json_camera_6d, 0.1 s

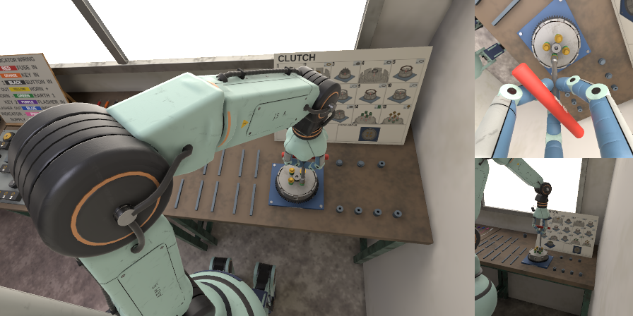R 169 10 652, 18 47 87, 94 -33 -2, 5, tips 0 -9 146, 10 6 146, -9 5 146. Base. Camera 810, -18 -47 -87
{"arm": {"position": [0.169, 0.010, 0.652], "rotation": [-0.280, -0.819, 0.500, 0.943, -0.332, -0.017], "gripper": 0.005, "thumb": [0.000, -0.009, 0.146], "index": [0.010, 0.006, 0.146], "middle": [-0.009, 0.005, 0.146]}, "base": [0.000, 0.000, 0.000]}

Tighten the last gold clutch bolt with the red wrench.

{"arm": {"position": [0.168, 0.010, 0.653], "rotation": [0.170, -0.881, 0.441, 0.969, 0.068, -0.238], "gripper": 0.000, "thumb": [0.002, -0.001, 0.142], "index": [-0.005, -0.001, 0.137], "middle": [0.003, -0.001, 0.139]}, "base": [0.000, 0.000, 0.000]}
